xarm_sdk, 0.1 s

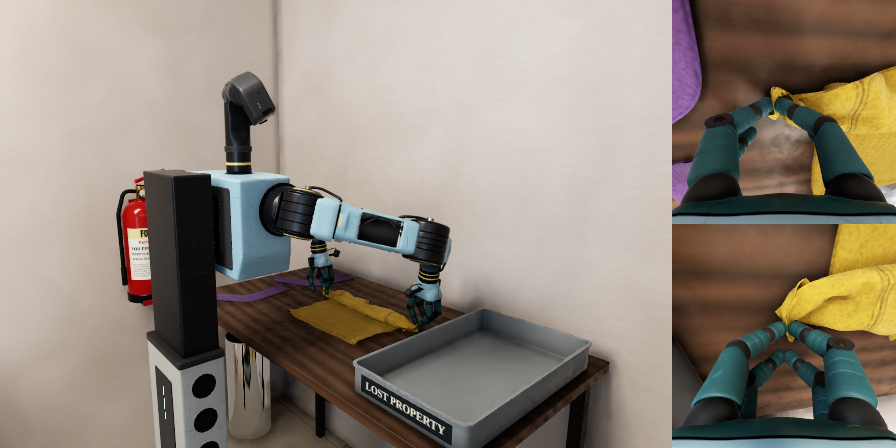R 541 -191 28, 6 14 -99, -1 99 14, 0, tips 18 -4 131, 19 11 132, -19 6 132, -19 -5 132. L 501 234 27, 5 -14 -99, 0 -99 14, 0, tips 19 -3 129, 19 -18 131, -19 -40 131, -19 37 131. Base. Camera -483 -1013 562, 63 75 -18, 77 -64 0
right.set_servo_cartesian([541.3, -190.8, 28.1, 171.8, 3.3, -179.7])
right.set_gripper_position(0)
right.move_thumb(18.3, -4.2, 131.5)
right.move_index(18.6, 11.3, 131.5)
right.move_middle(-18.6, 5.9, 131.8)
right.move_ring(-18.6, -4.7, 132.1)
left.set_servo_cartesian([501.4, 234.3, 26.9, 171.9, -2.7, 0.1])
left.set_gripper_position(0)
left.move_thumb(18.9, -2.7, 129.2)
left.move_index(18.6, -17.7, 131.0)
left.move_middle(-18.6, -40.4, 131.1)
left.move_ring(-18.6, 36.9, 131.5)
base.move(0.0, 0.0, 0.0)

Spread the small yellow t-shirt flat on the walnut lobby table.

right.set_servo_cartesian([541.3, -190.7, 28.2, 171.9, 3.3, -179.7])
right.move_thumb(18.4, 8.1, 125.2)
right.move_index(18.6, -7.0, 123.3)
right.move_middle(-18.6, -12.2, 121.9)
right.move_ring(-18.6, 14.5, 121.6)
left.set_servo_cartesian([501.5, 234.7, 27.1, 171.9, -2.8, 0.2])
left.set_gripper_position(4)
left.move_thumb(18.8, -1.7, 128.2)
left.move_index(18.6, -12.1, 127.9)
left.move_middle(-18.6, -31.6, 131.1)
left.move_ring(-18.6, 29.6, 131.5)
base.move(0.1, 0.0, 0.0)
